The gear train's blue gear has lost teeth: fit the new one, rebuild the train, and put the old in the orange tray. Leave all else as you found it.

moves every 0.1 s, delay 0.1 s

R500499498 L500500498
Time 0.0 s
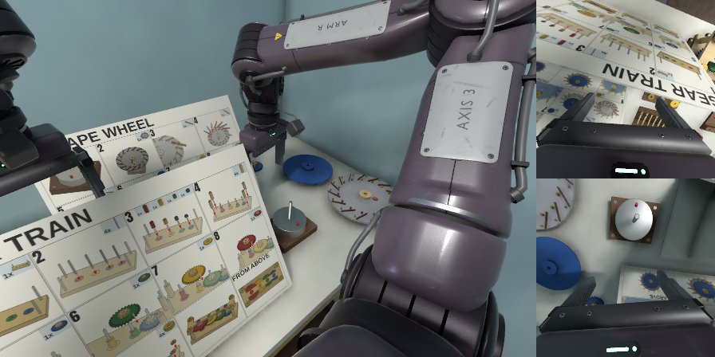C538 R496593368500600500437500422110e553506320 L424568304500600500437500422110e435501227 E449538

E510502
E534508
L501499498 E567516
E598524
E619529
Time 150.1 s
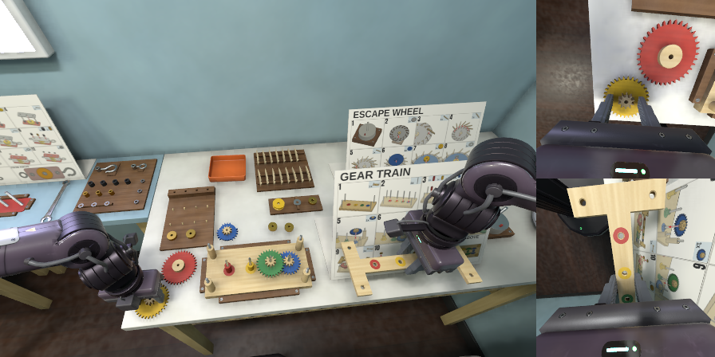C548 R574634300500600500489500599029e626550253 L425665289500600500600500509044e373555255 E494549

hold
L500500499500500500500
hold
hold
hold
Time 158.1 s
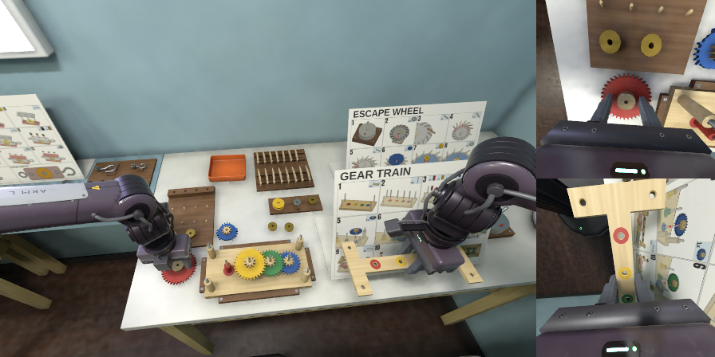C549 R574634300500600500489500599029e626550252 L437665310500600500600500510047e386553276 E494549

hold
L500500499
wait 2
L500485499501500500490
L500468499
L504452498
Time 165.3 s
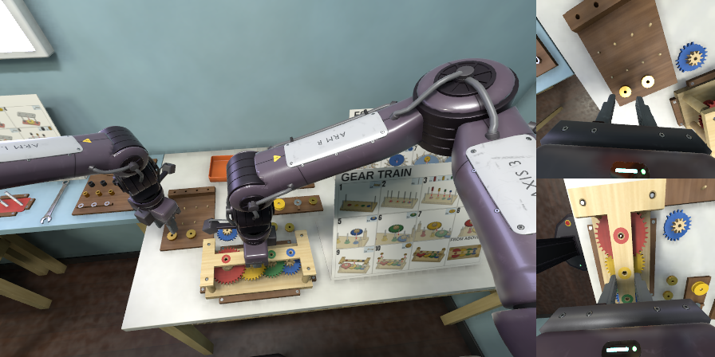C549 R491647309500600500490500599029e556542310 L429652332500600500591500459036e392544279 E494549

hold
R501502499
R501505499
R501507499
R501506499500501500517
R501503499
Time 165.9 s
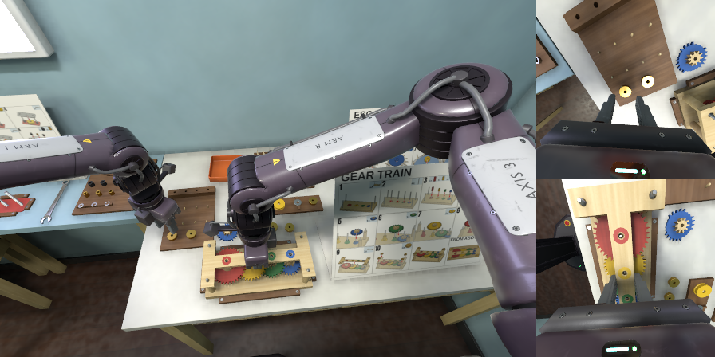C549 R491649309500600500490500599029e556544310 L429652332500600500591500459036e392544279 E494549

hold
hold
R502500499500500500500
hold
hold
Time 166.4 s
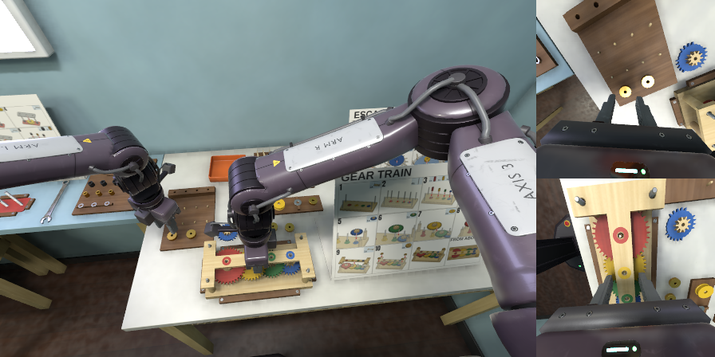C549 R491650309500600500490500600046e556545310 L429652332500600500591500459036e392544279 E494549

hold
R501487499
R501474500
R503467506500503500500
R507469515500508500490
R512480532500515500500
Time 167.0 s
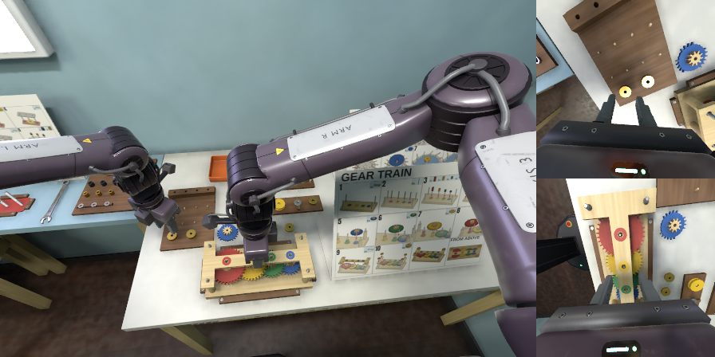C549 R492641310500600500492500600046e558540309 L429652332500600500591500459036e392544279 E494549

R517493547500522500500
R519503552500525500500
R518510550500524500500
R514524538501518500500
R510537524501512500500
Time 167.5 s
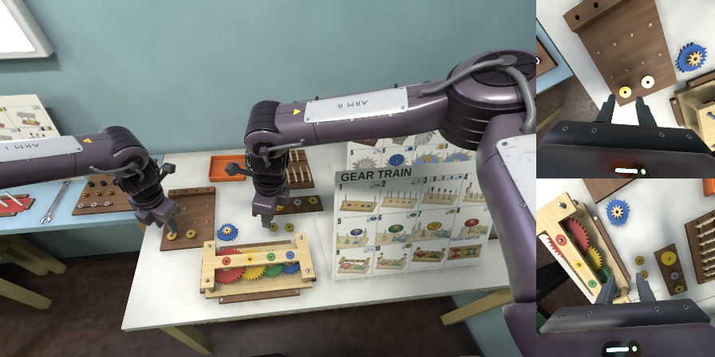C549 R499638334500600499530501595036e563540309 L429652332500600500591500459036e392544279 E494549

R505536511501506500500
R502527502
R500514499
hold
hold
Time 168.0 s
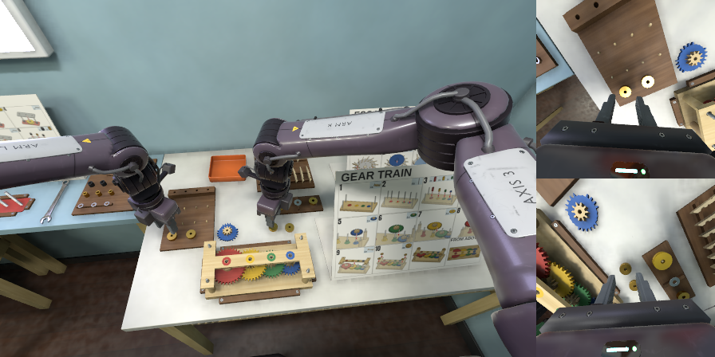C549 R502654341500600500541500591036e560550310 L429651331500600500591500459036e392543279 E494549

R501499498
R501501498 L501501499
R501513499 L500513498
R501526499 L499525498
R501529499 L499528499
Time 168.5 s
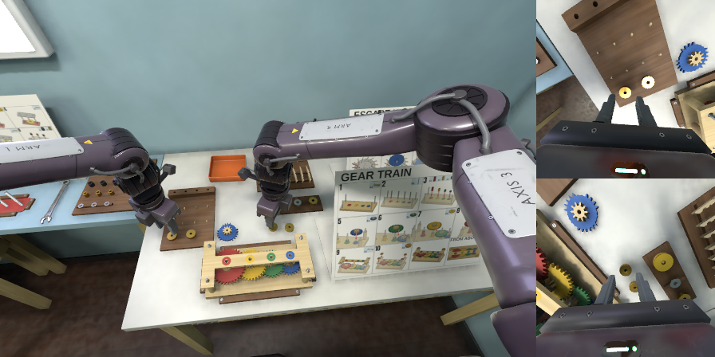C549 R502656341500600500541500591036e560551310 L429654332500600500591500459036e392545280 E494549

R501524499 L500524499
R501513498 L501513499
R501503498 L501503498
hold
R502499499500500500485 L501499499500500500485
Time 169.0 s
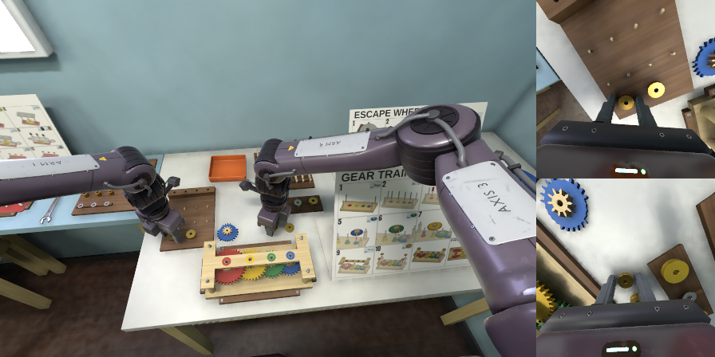C549 R502666340500600500541500591036e558557310 L428664331500600500591500459036e394550281 E494549

hold
hold
hold
hold
hold
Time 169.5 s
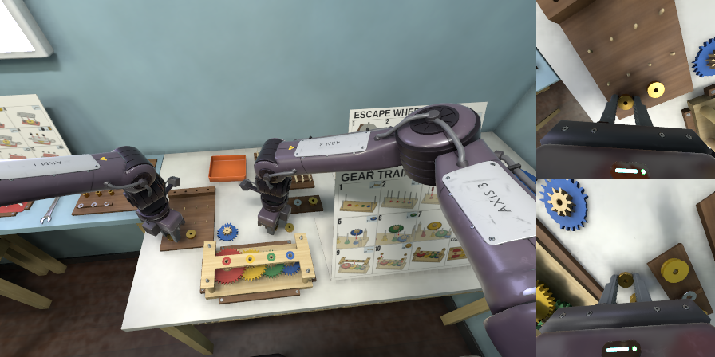C549 R502666340500600500541500591027e557557310 L428664331500600500591500459027e394550281 E494549

R500499499500500501491
L501499499501500500491
hold
R501499498
hold
R501497499 L500497499
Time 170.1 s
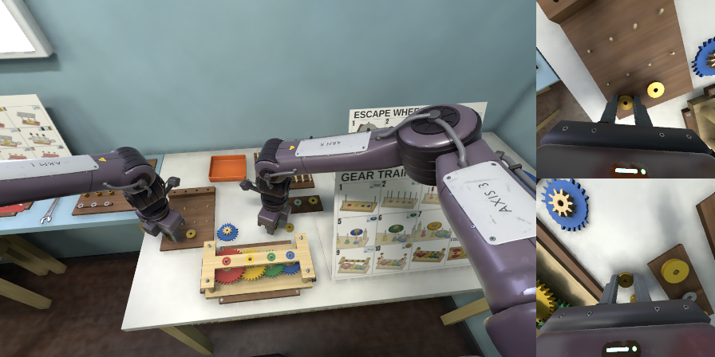C549 R502666340500600500541500591027e558557310 L429664331500600501591500459026e394550281 E494549

R501485499e498490502 L501485498
R501470499 L501470498
R502454499 L501455498500499500500
R503444496500498500500 L503445497499496500500
R507443487500487500500 L513445493499483500500
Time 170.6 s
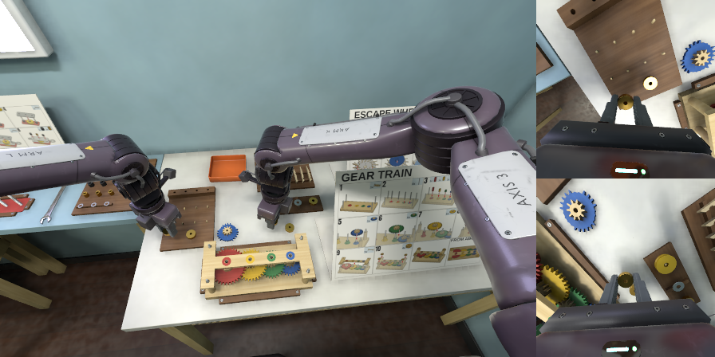C549 R502654340499600500541500591027e561549310 L428653331500600501591500459026e391545278 E494549

R512450476500475499500 L523454488499469500500e502484498
R518469465500462499500 L531473485499458501500e507493505
R523488456499451500500 L536489483499450501500e509504510
R525498452499446500500 L538498482500447500500e510509512
R525500451499446500500 L537500483500447500500e512506513
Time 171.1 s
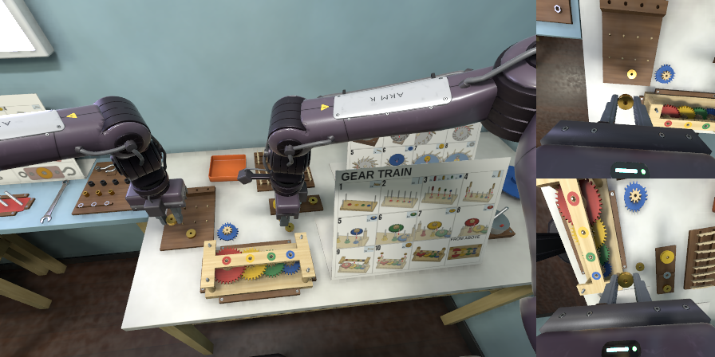C549 R509633326500600501486499599027e574533305 L441633325500600500598500520026e391538277 E494549

R523500453500449500500 L535500482500448499500e516498513
R521500457500453500500 L534499483500451499500e519491513
R517500466499463499500 L526499486500462500500e516494511
R511499477499475500500 L518499490500473500500e513501509
R505500489500488500500 L509500495499485500500e506502505
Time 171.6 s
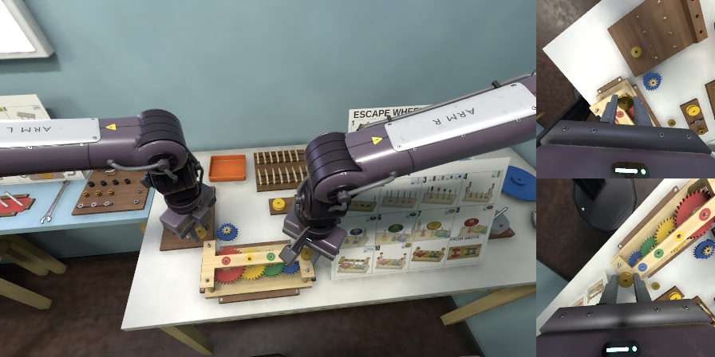C549 R520633303500600500414500550027e584527300 L458633317500600501546499589026e398537284 E494549

R501500496500496500500
hold
R499499499
hold
hold
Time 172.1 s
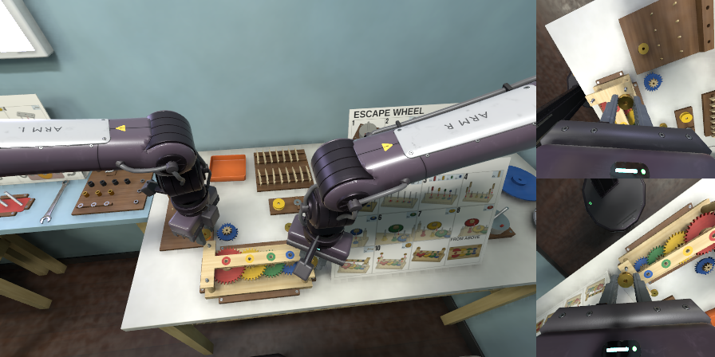C549 R522633300500600500408500540027e586527298 L461633316500600500534500594026e400538284 E494549

L499499498
R499499499
hold
hold
hold
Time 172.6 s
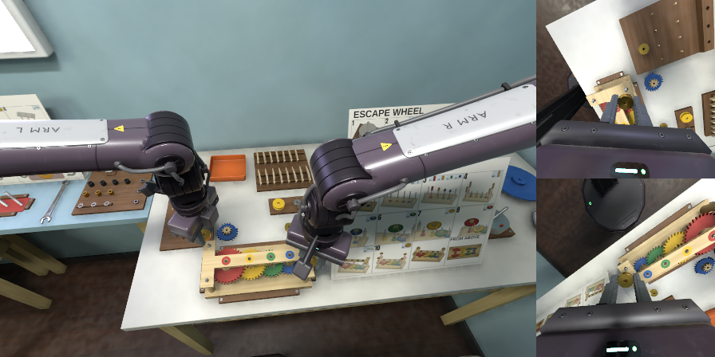C549 R521633301500600500408500540027e585527299 L460633316500600500534500594026e399538284 E494549

R500511499 L500511499
R500521499 L500521499
R500521500 L500522499
R500516500 L499517500
R500513499 L500513499
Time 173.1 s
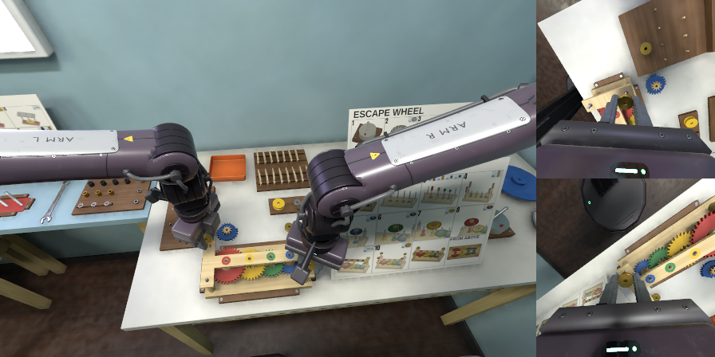C549 R521640301500600500409500540027e584531301 L460640316500600500534500594026e400542286 E494549

R500510498 L500510498501500500500
R500505498
R500501498500500500500 L500501499
L500499499
hold
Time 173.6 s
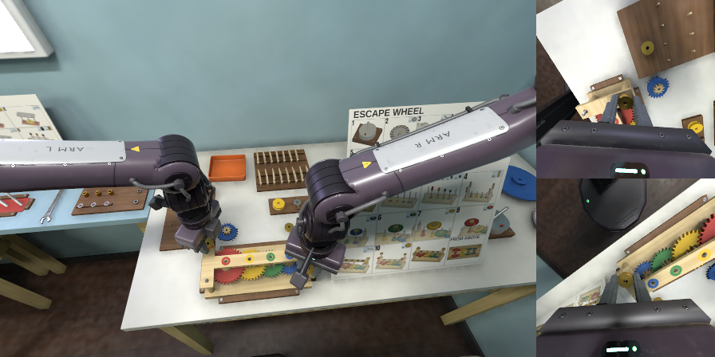C549 R521645301500600500409500540027e582534302 L460645316500600500534500594026e400544286 E494549

R499499499500504500500 L500499499500504500500
R499499499500525500500e500502501 L500499499500524500500
R499499499500547500500 L500499499500546500500
R499500499500556500500 L500499499500557500500e506487502
R499500499500558500500 L500500498500558500500
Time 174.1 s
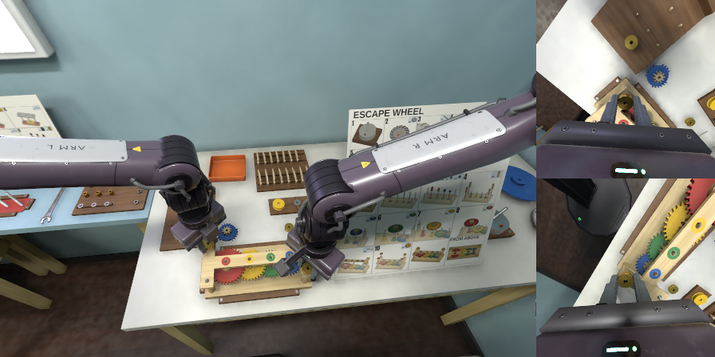C549 R521645301500600500437500578027e583535302 L460645316500600500573500569026e401542287 E494549

R499499499501558500500 L500499499501558500500e509485502
R499498499501558501500 L500498499501559500500
R499498499500559501500e504508499 L500498498500559500500
R499498499500559500500 L500499498500558500500
R500498499500558500500 L501499499500558500500e504495501
